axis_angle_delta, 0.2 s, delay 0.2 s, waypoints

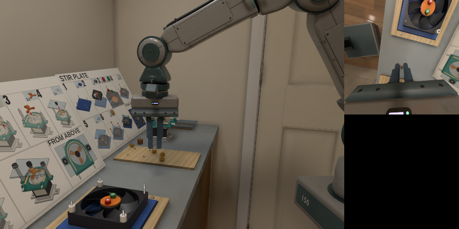R 583 -82 115, 0 0 -100, 100 -3 0, 11. Base. Camera 609 585 341, -10 -97 -22, -100 10 2

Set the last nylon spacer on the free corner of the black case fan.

position: 2.3 9.2 -0.7; rotation: 0.03 0.02 1.00 8.7; gripper: 0.0
base: 0.0 0.0 0.0
